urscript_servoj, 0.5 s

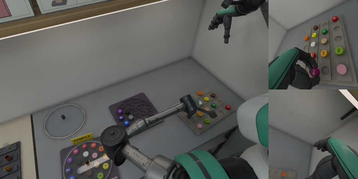R joints 104 22 -42 80 51 -114 36, 570 -133 424, 0 0 -100, 100 0 0, 96, tips 15 -12 123, 21 106 124, 4 106 125, -13 107 122, -28 104 102. L joints 78 41 -82 123 51 -65 40, 426 -11 59, 0 1 -100, -71 70 0, 19, tips 15 -30 124, 24 -63 125, 6 -65 125, -10 -40 60, -21 -40 54. Torso joints 225. Base. Camera -14 377 821, 66 -14 -73, -24 -97 -3
servoj([1.8076, 0.3809, -0.7285, 1.3923, 0.8944, -1.9918, 0.6362]) # right
rq_move(0) # right
set_thumb([0.015, -0.012, 0.123]) # right
set_index([0.021, 0.106, 0.124]) # right
set_middle([0.004, 0.106, 0.125]) # right
set_ring([-0.013, 0.107, 0.122]) # right
set_little([-0.028, 0.104, 0.102]) # right
servoj([1.3582, 0.7139, -1.4282, 2.1457, 0.8845, -1.1268, 0.7029]) # left
rq_move(205) # left
set_thumb([0.015, -0.030, 0.124]) # left
set_index([0.024, -0.063, 0.125]) # left
set_middle([0.006, -0.065, 0.125]) # left
set_ring([-0.010, -0.040, 0.060]) # left
set_little([-0.021, -0.040, 0.054]) # left
set_torso([0.225])
set_base([0.000, 0.000, 0.0000])

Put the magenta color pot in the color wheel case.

servoj([1.8114, 0.3798, -0.7280, 1.3895, 0.8946, -1.9929, 0.6350]) # right
servoj([1.3983, 0.9749, -1.3498, 2.0620, 1.1943, -0.9964, 0.3191]) # left
rq_move(245) # left
set_thumb([0.016, -0.041, 0.121]) # left
set_index([0.023, -0.058, 0.123]) # left
set_middle([0.006, -0.059, 0.123]) # left
set_ring([-0.010, -0.042, 0.056]) # left
set_little([-0.021, -0.041, 0.051]) # left
set_torso([0.224])
